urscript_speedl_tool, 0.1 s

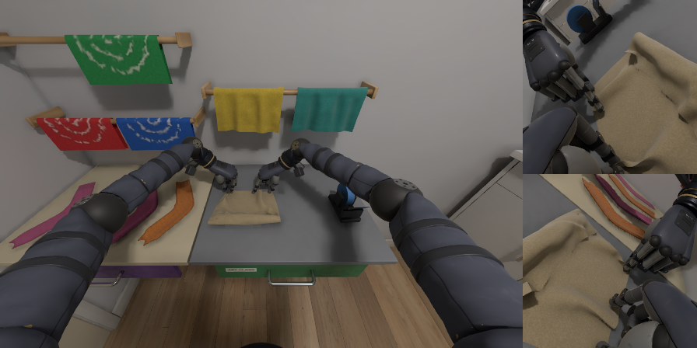R 23 501 510, -5 100 0, -100 -5 0, 20, tips 15 38 124, 21 102 125, 7 44 74, -10 40 66, -22 39 60. L -130 498 511, 2 100 0, -100 2 0, 0, tips 15 -40 125, 17 -54 126, 7 -45 63, -10 -43 56, -22 -42 51. Base. Head 0 39. Camera 1316, 0 63 78, 100 0 0

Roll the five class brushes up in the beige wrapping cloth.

speedl(in_tool([0.000, 0.030, 0.002, -0.04, 0.00, 0.00]), a=5) # right
rq_move(201) # right
set_thumb([0.000, 0.000, 0.000]) # right
set_index([0.000, 0.000, 0.000]) # right
set_middle([0.000, 0.000, 0.000]) # right
set_ring([0.000, 0.000, 0.000]) # right
set_little([0.000, 0.000, 0.000]) # right
speedl(in_tool([0.000, 0.000, 0.000, 0.00, 0.00, 0.00]), a=5) # left
rq_move(255) # left
set_thumb([0.000, 0.000, 0.000]) # left
set_index([0.000, 0.000, 0.000]) # left
set_middle([0.000, 0.000, 0.000]) # left
set_ring([0.000, 0.000, 0.000]) # left
set_little([0.000, 0.000, 0.000]) # left
set_base([0.000, 0.000, 0.00])
set_head([0.00, 0.00])
